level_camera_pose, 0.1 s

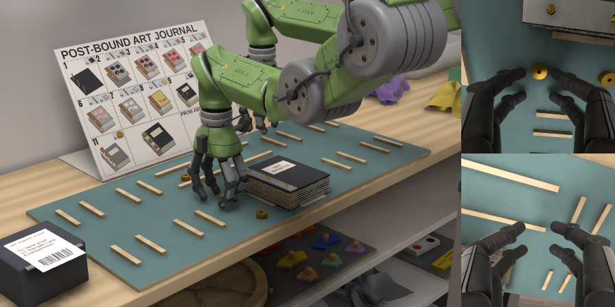R 60 541 1485, 0 100 0, 53 0 85, 32, tips 19 -24 147, 18 24 146, -18 24 146, -18 -24 147. L -34 598 1240, 0 100 0, 74 0 -67, 32, tips 18 24 147, 18 -24 147, -18 -24 147, -18 24 147. Base. Camera 626, -1 38 92, 100 2 0
R515635621500600500553500585032t500500500i500500500m500500500r500500500 L491649560500600500574500433032t500500500i500500500m500500500r500500500 B500500500

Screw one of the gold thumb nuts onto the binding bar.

L492650560500600500574500433031t500499500r500499500
